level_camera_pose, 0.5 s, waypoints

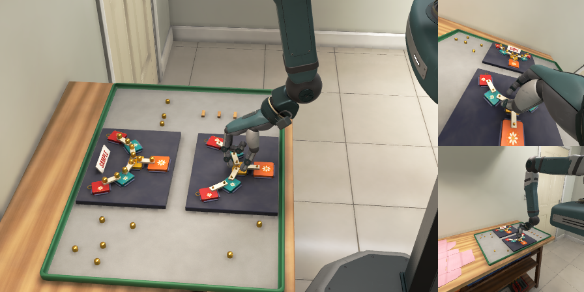R 33 885 955, -14 93 -33, -92 0 39, 6, tips 15 31 124, 16 61 125, 7 43 72. Base. Camera 945, -1 66 75, 100 1 0
R508721489486593467408500539006t500500500i500500500m500500500 B500500500

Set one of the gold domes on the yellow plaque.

R509721489486593467408500539017t500489502i499514502m500500501
